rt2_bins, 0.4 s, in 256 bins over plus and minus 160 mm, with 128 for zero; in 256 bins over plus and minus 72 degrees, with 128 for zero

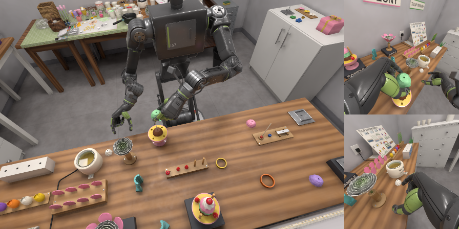R 433 -413 95, 70 -4 -71, -6 -100 0, 45, tips 15 6 124, 15 88 125, 6 44 74, -10 40 66, -22 39 60. L 495 -226 235, -33 -59 -73, -86 50 -1, 30, tips 15 -15 124, 15 -74 126, 7 -45 62, -10 -42 56, -22 -42 51. Base. Camera 968 -242 820, -61 11 -79, 24 97 -6

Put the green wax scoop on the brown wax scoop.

0 128 129 128 128 128 128 135 128 128 128 128 128 128 128 128 128 128 128 128 128 128 128 125 121 117 128 128 128 216 128 128 128 128 128 128 128 128 128 128 128 128 128 128 128 128 128 128
